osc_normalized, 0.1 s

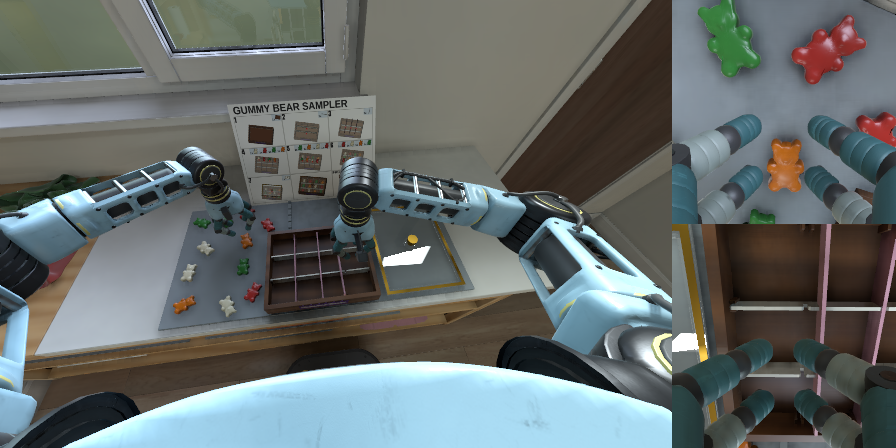R 382 -76 100, -1 -1 -100, -3 100 -1, 12, tips 19 -14 131, 19 14 131, -19 14 131, -19 -14 131. L 517 232 55, 3 1 -100, 35 -94 0, 27, tips 18 22 131, 19 -22 131, -19 -22 131, -19 22 131. Base. Camera 125 -7 593, 56 -6 -83, -11 -99 0

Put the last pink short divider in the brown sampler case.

[0.000, 0.011, -0.002, 0.000, 0.000, 0.000, 0.79, 0.000, 0.000, 0.000, 0.000, 0.000, 0.000, 0.000, 0.000, 0.000, 0.000, 0.000, 0.000, 0.000, 0.000, 0.000, 0.000, 0.000, 0.000, 0.51, 0.000, 0.000, 0.000, 0.000, 0.000, 0.000, 0.000, 0.000, 0.000, 0.000, 0.000, 0.000, 0.000, 0.000, 0.000]
